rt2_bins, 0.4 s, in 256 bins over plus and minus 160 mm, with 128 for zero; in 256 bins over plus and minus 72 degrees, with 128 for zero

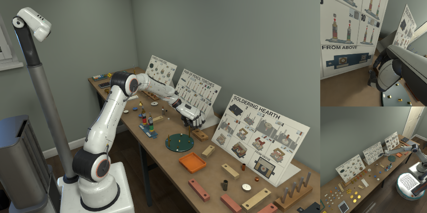R 667 342 21, 10 -4 -99, 77 -63 10, 6, tips 24 47 154, 25 87 157, 9 62 105, -14 57 94, -30 55 85. Base. Camera 153 -734 827, 24 85 -48, 95 -30 -7

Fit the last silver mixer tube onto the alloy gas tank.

0 128 128 127 128 128 128 243 128 128 128 128 128 128 128 128 128 128 128 128 128 128 128 128 128 128
